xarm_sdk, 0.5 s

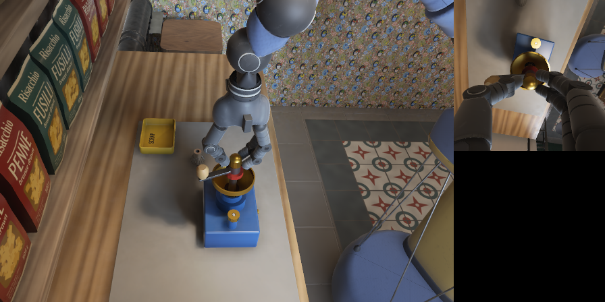R 794 -156 242, 0 0 -100, -99 14 0, 23, tips 0 -24 175, 15 20 177, -15 22 178. Camera 1049 344 843, -29 -63 -72, -93 36 7
arm.set_servo_cartesian([794.3, -156.4, 241.8, -179.7, 0.0, -98.1])
arm.set_gripper_position(127)
arm.move_thumb(0.0, -23.9, 175.3)
arm.move_index(15.2, 20.4, 176.8)
arm.move_middle(-15.2, 22.5, 177.7)

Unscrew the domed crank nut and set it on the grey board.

arm.set_servo_cartesian([793.3, -157.2, 241.7, -180.1, 0.4, -154.2])
arm.set_gripper_position(128)
arm.move_thumb(0.0, -23.4, 175.3)
arm.move_index(15.2, 19.9, 176.7)
arm.move_middle(-15.2, 22.2, 177.1)
